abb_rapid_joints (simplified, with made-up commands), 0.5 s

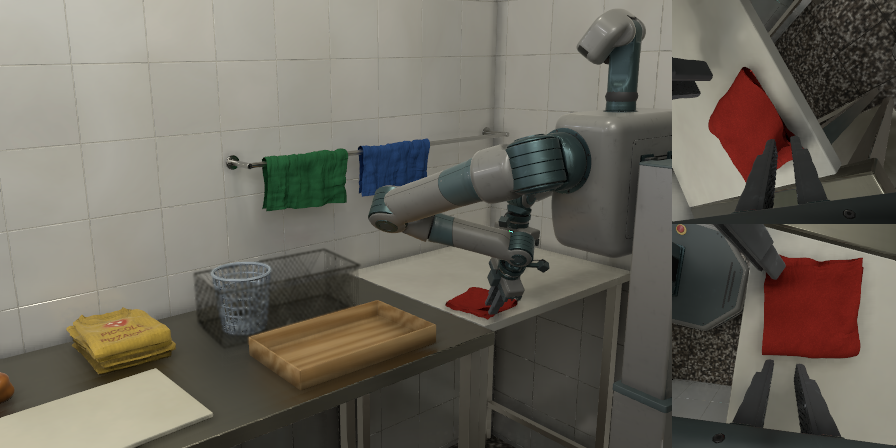R joints 75 36 -101 125 63 -81 -4, 470 -132 77, 9 1 -100, 99 12 9, 28. L joints 72 13 -127 133 15 -90 25, 415 -3 35, 55 -21 -81, -75 29 -59, 19. Torso joints 885. Base. Camera -841 1286 710, 83 -51 -24, -53 -85 -2
T_ROB_R: MoveAbsJ [75.0,36.2,-100.8,124.9,63.2,-80.6,-4.4], v10, fine, tool0;
T_ROB_R: g_MoveTo 27.5;
T_ROB_L: MoveAbsJ [71.8,12.6,-126.7,133.3,14.5,-90.4,25.1], v10, fine, tool0;
T_ROB_L: g_MoveTo 18.7;
Set_torso [884.6];
Set_base [0.0,0.0,0.0];

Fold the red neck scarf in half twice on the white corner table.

T_ROB_L: MoveAbsJ [71.9,12.7,-126.7,133.5,14.6,-90.5,25.1], v10, fine, tool0;
T_ROB_L: g_MoveTo 7.9;
